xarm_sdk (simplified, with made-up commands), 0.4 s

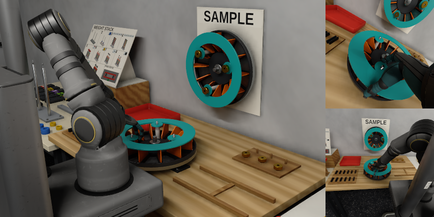R 320 293 894, 0 28 -96, 97 -22 -7, 81, tips 13 -11 103, 18 88 105, 4 89 106. Base. Camera -383 -813 1430, 59 74 -31, 78 -63 -4
arm.set_servo_cartesian([319.8, 292.7, 894.2, -176.1, -15.8, 76.4])
arm.set_gripper_position(850)
arm.move_thumb(12.8, -10.9, 103.0)
arm.move_index(17.8, 88.0, 104.6)
arm.move_middle(3.6, 89.3, 105.8)
base.move(0.0, 0.0, 0.0)

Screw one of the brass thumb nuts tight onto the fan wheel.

arm.set_servo_cartesian([322.0, 292.3, 897.7, -176.1, -15.8, 76.3])
arm.move_thumb(12.6, -11.7, 103.0)
arm.move_index(17.7, 88.9, 104.6)
arm.move_middle(3.7, 89.7, 105.7)
base.move(0.0, -0.1, 0.0)
